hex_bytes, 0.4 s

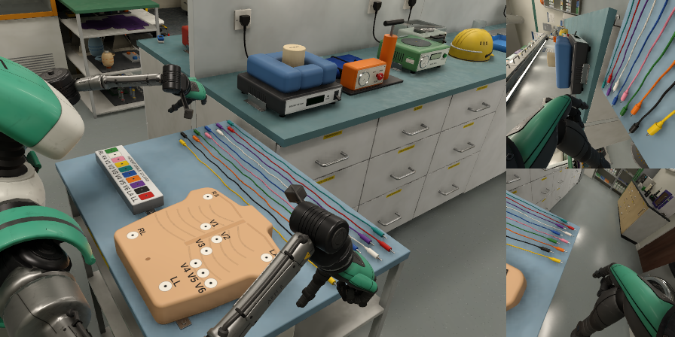R 166 570 494, -17 99 4, 93 14 35, 72, tips 15 -12 123, 15 106 124, 6 44 74, -10 40 66, -21 39 60. L -185 564 1255, -38 73 57, -82 1 -57, 72, tips 15 12 123, 15 -106 124, 6 -44 74, -10 -40 66, -21 -39 59. Base. Camera 1523, 3 53 84, 100 -5 0

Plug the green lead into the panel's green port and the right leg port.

B3FA2D9E98335F56F140D8008008008008008008008008008008008008008008007FE80380880080080040A800800800800800800800800800800800800800800800800800800
